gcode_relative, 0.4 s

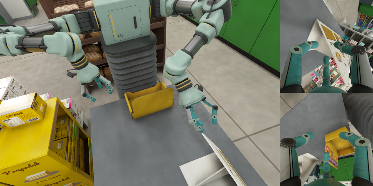R 402 -219 199, 10 18 -98, -52 85 10, 76, tips 0 -46 146, 40 23 147, -40 23 147. L 686 131 157, 75 20 -63, 19 85 49, 48, tips 0 32 147, 28 -16 147, -28 -16 147. Base. Camera 887 -133 640, -67 13 -73, 29 95 -10

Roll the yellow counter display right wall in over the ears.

T1 G91 G1 X-0.1 Y0.9 Z0.2 A0.0 B0.0 C0.0 S76.2
T2 G91 G1 X-43.3 Y49.1 Z31.5 A-2.1 B9.3 C-10.0 S48.5
